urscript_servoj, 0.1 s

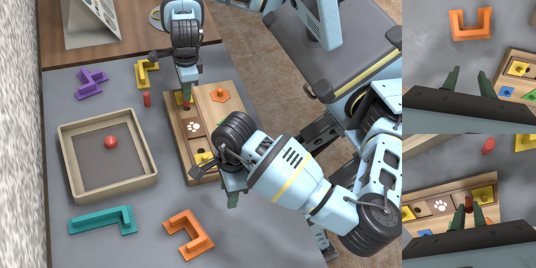R joints 141 29 -90 105 -75 94 -99, 481 -98 90, 1 0 -100, -9 -100 0, 19. L joints 135 54 -79 106 101 -106 50, 497 279 117, 1 -1 -100, -8 -100 1, 44. Torso joints 274. Base. Camera 757 838 1022, -21 -63 -75, -95 32 0
servoj([2.4536, 0.5093, -1.5679, 1.8336, -1.3151, 1.6376, -1.7194]) # right
rq_move(212) # right
servoj([2.3620, 0.9346, -1.3838, 1.8516, 1.7680, -1.8472, 0.8702]) # left
rq_move(154) # left
set_torso([0.274])
set_base([0.000, 0.000, 0.0000])

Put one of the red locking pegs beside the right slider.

servoj([2.4450, 0.5043, -1.5722, 1.8331, -1.3242, 1.6308, -1.7169]) # right
rq_move(226) # right
set_base([0.000, 0.000, -0.0001])
